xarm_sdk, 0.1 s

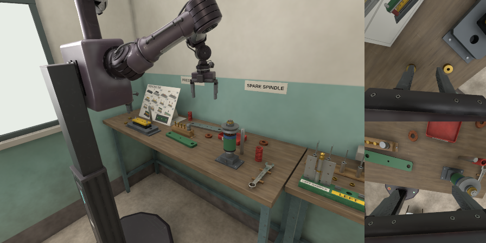R 437 -273 318, 0 0 -100, 26 -97 0, 110. L 443 542 85, 0 0 -100, -80 -60 0, 45. Base. Camera -293 -857 561, 64 67 -37, 70 -71 -8
right.set_servo_cartesian([436.5, -272.8, 318.1, -179.9, 0.2, 14.8])
right.set_gripper_position(850)
left.set_servo_cartesian([442.6, 541.8, 84.8, 179.8, 0.1, -53.0])
left.set_gripper_position(347)
base.move(0.0, 0.0, 0.0)

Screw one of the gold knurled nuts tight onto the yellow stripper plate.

left.set_servo_cartesian([451.0, 582.0, 66.9, 180.0, 0.1, -46.6])
base.move(-0.1, 0.2, 0.0)
